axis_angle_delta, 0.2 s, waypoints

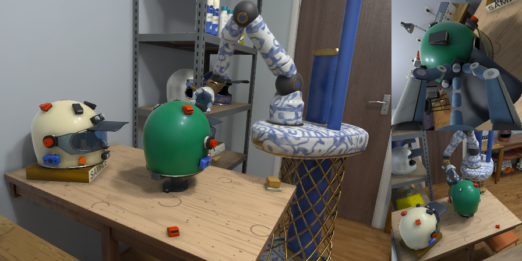R 444 -123 275, 73 48 -48, -40 -28 -88, 26, tips 0 -21 146, 18 11 146, -18 10 147. Base. Camera 928 875 429, -44 -87 -21, -90 44 5

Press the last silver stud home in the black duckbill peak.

position: 0.1 -0.1 0.1; gripper: 1.7; thumb: 0.0 0.3 0.0; index: -0.4 -0.2 0.0; middle: 0.4 -0.3 0.0
base: 0.0 0.0 0.0
